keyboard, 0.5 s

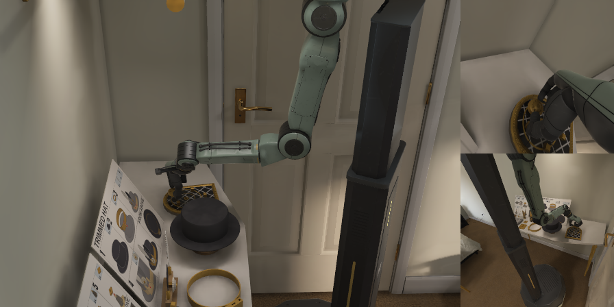R -192 1255 1736, -3 100 0, -30 -1 95, 18, tips 22 30 129, 23 81 131, 8 52 83, -13 49 74. Base. Camera 1307, 0 53 85, 100 0 0

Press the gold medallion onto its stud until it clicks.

> d38 w4 e14 j1 x15 thumb 1 4 -2 index 1 -3 -2 middle 0 1 -2 ring 0 0 -1
